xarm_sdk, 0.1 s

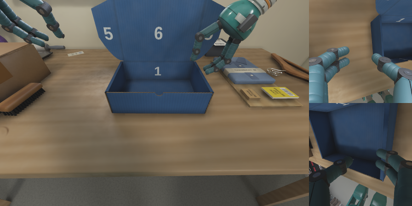R 538 -135 891, 1 55 -84, -2 -83 -55, 43, tips 0 -23 146, 12 37 149, -12 37 149. L 525 262 961, 35 -29 -89, -15 -96 25, 41, tips 0 29 146, 12 -28 146, -12 -28 147. Base. Head 0 42. Camera 192 0 1036, 74 0 -67, 0 -100 0
right.set_servo_cartesian([538.5, -135.4, 890.7, -146.6, 0.0, -1.5])
right.set_gripper_position(290)
right.move_thumb(0.0, -23.1, 145.6)
right.move_index(11.5, 37.2, 149.2)
right.move_middle(-11.5, 36.8, 149.0)
left.set_servo_cartesian([525.4, 261.7, 961.2, 164.1, -22.3, -2.7])
left.set_gripper_position(273)
left.move_thumb(0.0, 29.4, 145.6)
left.move_index(11.5, -28.3, 146.5)
left.move_middle(-11.5, -28.2, 146.5)
base.move(0.0, 0.0, 0.0)
head.move(0.0, 42.0)

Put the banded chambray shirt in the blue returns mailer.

right.set_servo_cartesian([538.9, -188.8, 916.4, -149.1, -2.6, -1.9])
right.set_gripper_position(381)
right.move_thumb(0.0, -39.1, 145.6)
right.move_index(11.5, 39.2, 147.2)
right.move_middle(-11.5, 38.8, 147.0)
left.set_servo_cartesian([524.6, 261.8, 959.9, 164.1, -22.1, -2.6])
left.move_thumb(0.0, 29.5, 145.5)
left.move_index(11.5, -28.4, 146.4)
left.move_middle(-11.5, -28.3, 146.4)
base.move(0.0, 0.1, 0.0)
